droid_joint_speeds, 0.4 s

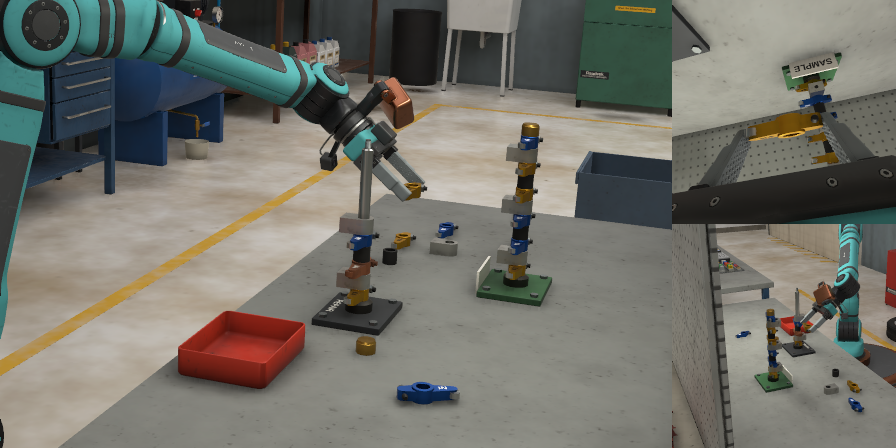R joints -76 9 99 -54 55 86, 384 708 180, 74 22 -64, -29 96 0, 82. Camera 1331 -882 615, -55 79 -26, 81 58 5

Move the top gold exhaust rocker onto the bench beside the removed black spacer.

[-0.08, 0.34, -0.12, -0.13, -0.06, 0.27, 0.34]
